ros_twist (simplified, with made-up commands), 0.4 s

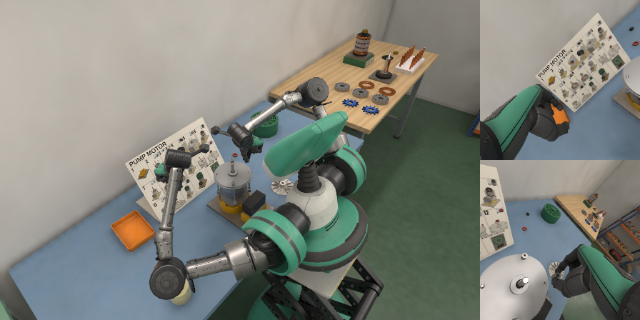R 387 -52 266, 1 0 -100, 28 -96 1, 1, tips 17 35 124, 17 57 126, 6 45 63, -10 43 56, -22 42 51. L 472 240 295, -1 0 -100, -99 17 1, 14, tips 15 -27 124, 15 -68 126, 6 -44 74, -10 -40 66, -21 -40 59. Base. Camera -197 633 1056, 51 -55 -66, -75 -66 -3

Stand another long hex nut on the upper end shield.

right_twist: {linear: {x: -0.009, y: 0.005, z: -0.067}, angular: {x: 0.01, y: -0.01, z: -0.02}}
right_gripper: {position: 0.000}
right_thumb: {thumb_x: 0.000, thumb_y: 0.000, thumb_z: 0.000}
right_index: {index_x: 0.000, index_y: 0.000, index_z: 0.000}
right_middle: {middle_x: 0.000, middle_y: 0.000, middle_z: 0.000}
right_ring: {ring_x: 0.000, ring_y: 0.000, ring_z: 0.000}
right_little: {little_x: 0.000, little_y: 0.000, little_z: 0.000}
left_twist: {linear: {x: 0.000, y: 0.000, z: 0.000}, angular: {x: 0.00, y: 0.00, z: 0.00}}
left_gripper: {position: 0.014}
left_thumb: {thumb_x: 0.000, thumb_y: 0.000, thumb_z: 0.000}
left_index: {index_x: 0.000, index_y: 0.000, index_z: 0.000}
left_middle: {middle_x: 0.000, middle_y: 0.000, middle_z: 0.000}
left_ring: {ring_x: 0.000, ring_y: 0.000, ring_z: 0.000}
left_little: {little_x: 0.000, little_y: 0.000, little_z: 0.000}
cmd_vel: {linear: {x: 0.000, y: 0.000}, angular: {z: 0.000}}
